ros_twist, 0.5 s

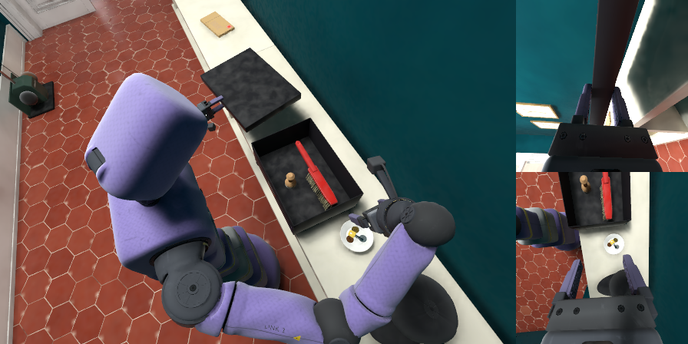R 419 -150 756, 4 43 -90, 100 0 5, 61. L 260 511 544, 98 18 0, -1 0 -100, 29. Camera 190 -235 1296, 9 46 -88, 91 -40 -12

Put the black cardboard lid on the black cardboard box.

right_twist: {linear: {x: 0.000, y: 0.001, z: 0.000}, angular: {x: 0.00, y: 0.00, z: 0.00}}
right_gripper: {position: 0.061}
left_twist: {linear: {x: 0.014, y: -0.068, z: 0.006}, angular: {x: -0.05, y: -0.03, z: -0.06}}
left_gripper: {position: 0.000}
